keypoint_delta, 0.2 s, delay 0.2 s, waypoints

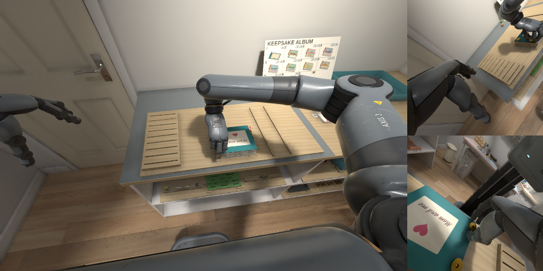R 59 493 338, -3 100 -1, 15 0 -99, 28, tips 17 24 124, 26 69 125, 6 69 125, -13 40 67. L -336 266 203, -1 100 0, -21 0 -98, 96, tips 17 13 122, 29 -106 123, 6 -107 125, -18 -107 121. Base. Head -8 52. Camera 573, 0 79 62, 100 0 0

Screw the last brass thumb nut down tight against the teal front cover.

R500501500495500500511501504t500500500i500501500m500500500r500500499 L500500499t500500500i500500500m500500500r500500500 B500500499
